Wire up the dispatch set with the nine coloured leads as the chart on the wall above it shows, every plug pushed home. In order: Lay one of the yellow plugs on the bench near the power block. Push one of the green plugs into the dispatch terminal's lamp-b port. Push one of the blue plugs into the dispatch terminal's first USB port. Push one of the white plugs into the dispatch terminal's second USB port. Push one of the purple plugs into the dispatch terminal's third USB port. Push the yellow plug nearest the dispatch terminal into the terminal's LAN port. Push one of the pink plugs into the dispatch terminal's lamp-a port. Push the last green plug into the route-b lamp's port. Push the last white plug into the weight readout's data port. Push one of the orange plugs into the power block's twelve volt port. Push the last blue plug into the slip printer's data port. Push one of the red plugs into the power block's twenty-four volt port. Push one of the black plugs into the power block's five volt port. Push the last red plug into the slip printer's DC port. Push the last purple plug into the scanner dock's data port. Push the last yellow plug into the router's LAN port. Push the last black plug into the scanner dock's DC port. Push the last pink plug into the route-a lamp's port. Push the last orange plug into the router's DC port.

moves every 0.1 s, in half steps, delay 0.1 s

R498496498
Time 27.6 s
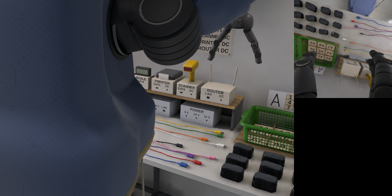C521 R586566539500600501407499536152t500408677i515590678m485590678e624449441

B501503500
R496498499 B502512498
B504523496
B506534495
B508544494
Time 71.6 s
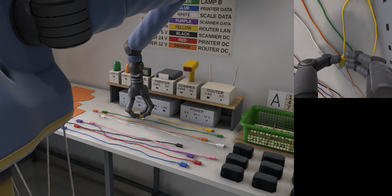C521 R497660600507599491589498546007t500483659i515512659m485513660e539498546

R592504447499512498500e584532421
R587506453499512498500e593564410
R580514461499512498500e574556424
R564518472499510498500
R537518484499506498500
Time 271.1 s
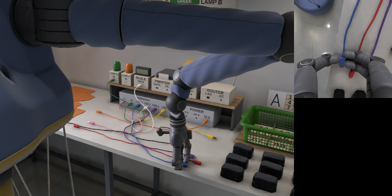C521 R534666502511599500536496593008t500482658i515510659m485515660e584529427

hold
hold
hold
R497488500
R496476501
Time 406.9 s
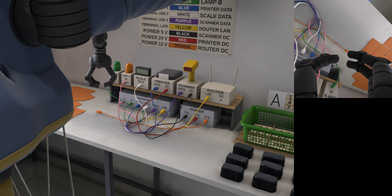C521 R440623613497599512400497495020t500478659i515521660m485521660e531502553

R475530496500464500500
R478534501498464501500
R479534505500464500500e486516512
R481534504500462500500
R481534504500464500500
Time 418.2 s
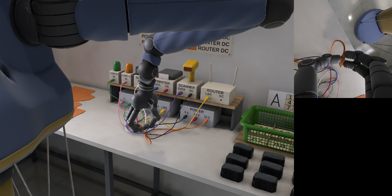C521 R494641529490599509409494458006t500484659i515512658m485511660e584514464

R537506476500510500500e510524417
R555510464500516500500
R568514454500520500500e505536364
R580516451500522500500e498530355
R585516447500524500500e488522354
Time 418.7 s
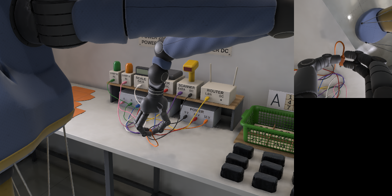C521 R508644521490599510405493470006t500484659i515512658m485511660e585521435

R590514451502526499500e482514359
R595516450502528499500e474512366
R598510458500530500500
R603504466500530500500
R605496480500530500500
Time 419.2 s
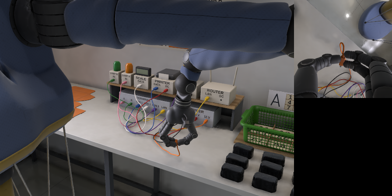C521 R535648509492599513400492495006t500484659i515512658m485511660e579524402

R608490490499532498500
R601476508500532497500
R593462528502530499500
R572448550500524497500
R547438570499516498500
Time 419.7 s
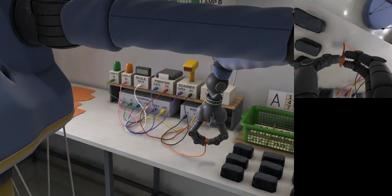C521 R563643510495599516403491523006t500484659i515512658m485511660e577524396

R527432584499510498500
R518430588499506498500e521472575
R514428590500506497500e519464579
R513432588499506498500
R514448593500506500500
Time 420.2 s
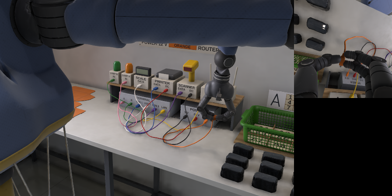C521 R570625533497599516405492531006t500484659i515512658m485511660e583516417

R517466601500506500500
R520490601500506500500
R523508599502506499500e506488596
R526522582e502490582
R527528562e500502566
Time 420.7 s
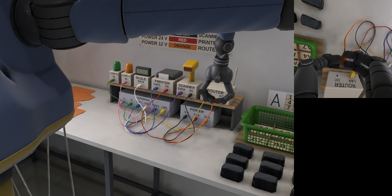C521 R576621560497599515407491536006t500484659i515512658m485511660e585510444

R523524543
R516516526
R509508513
R503500508
R498498504
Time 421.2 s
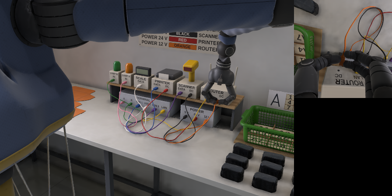C521 R581627569497599516407491536006t500484659i515512658m485511660e585512451

R498498501
hold
hold
hold
R501496504499502498500
R506496508
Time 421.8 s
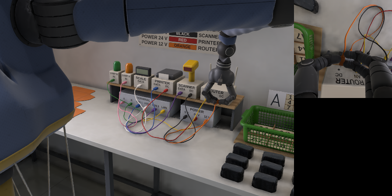C521 R581627570497599516407492537005t500484659i515512658m485511660e585512452

R507496510
R509498509500502500500
R505500507
R501502504
R499502506
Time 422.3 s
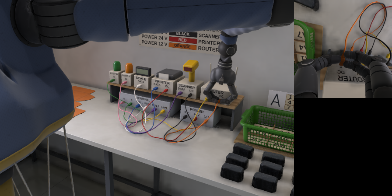C521 R584628572498599516408492538005t500484659i515512658m485511660e585512455

R499500506
R501498504
R501496504
hold
R500496503
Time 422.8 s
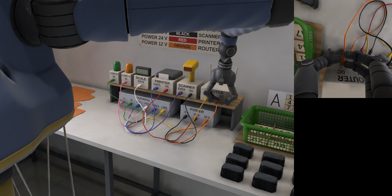C521 R584628573498599516408492538005t500484659i515511658m485511661e585512456

hold
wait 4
R502496506
R505496511
R506496513
R506494515
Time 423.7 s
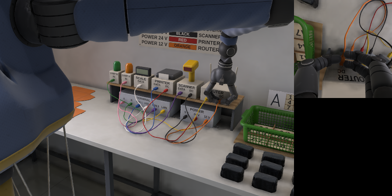C521 R585628574498599516408492538005t500484659i515511658m485512661e584512457

R506494515
R505496511
hold
hold
hold
hold
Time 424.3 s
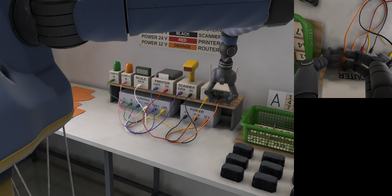C521 R585628575498599516408492538005t500484659i515512658m485512661e584512458

hold
R501496504
R499496498i500492497m500486493
R499496498t500509494i500496498m500491495
Rt500500499i500503501m500501498
Rt500494501i500509502m500508499
Rt500493501i500509502m500509499
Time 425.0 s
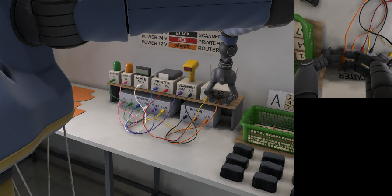C521 R586628575498599516408492538010t500483659i515514658m485514660e584512458

Rt500494500i500508502m500508500
Rt500498499i500503501m500506500
hold
R495494496m500500501
R490480490m500498500e499490496
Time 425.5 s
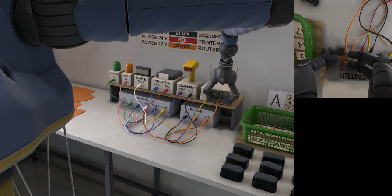C521 R585628575498599516408492538022t500478658i515521660m485523660e584512457

R486464480m500498500
R476460466
R471466455
R474476460
R482482474
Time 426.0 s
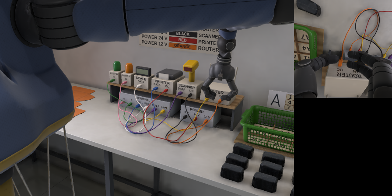C521 R580620566498599516408492538021t500478658i515521660m485521660e585510447

R488490486
R493494493
hold
hold
hold
R484492484
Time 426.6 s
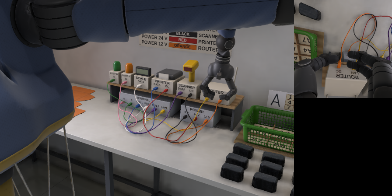C521 R579619564498599516408492538021t500478658i515521660m485521660e585510446

R468488471502500499500t500495500i500504500m500504500
R444480476507502495500t500487501i500513500m500513500
R421472489514504492500t500484507i500517508m500517508e499502464
R408466508519504489500t500487508i500513507m500513507e498494480
R405464525521504488500i500509507m500508507
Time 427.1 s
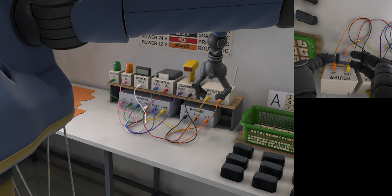C521 R566615560503597523408493539048t500464662i515535665m485535665e585509438

R407464534521504488500m500504503
R407464534521506488500t500498502
R405464532522506489500t500498501e500490534
R405464532524504488500t500500499e497486548
R404464533522504487500e496482567
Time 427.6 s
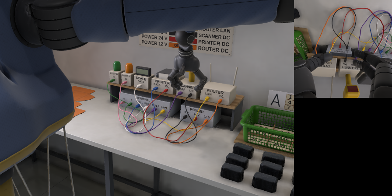C521 R541605570516590541410496543060t500458668i515541669m485540669e584506448

R405466532522506487500t500499500e491482587
R407464534522506487500t500499501e485476601
R408466533520504486500
R419470528518504487500e470480621
R428474523515504490500e464484619
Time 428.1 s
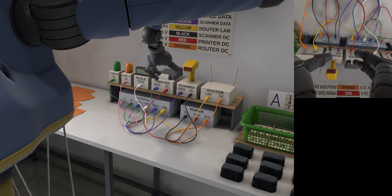C521 R517597579529578556412499547060t500458668i515541669m485540669e579498479

R435476522515504490500e456476619
R442478519513504491500e449464614
R450482516510504493500e436440606
R456482514509504491500e428416599
R465484510507504493500e430420581
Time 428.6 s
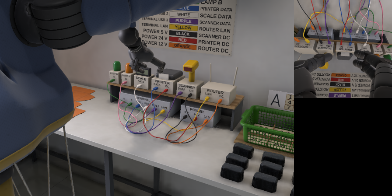C521 R503592585536568564413499550060t500458668i515541669m485540669e562483511

R475488506e444438552
R485492503500502497500e462460529
R491496501500502497500e480476517
R494496499e495492503
R494498499500500500500e504502495
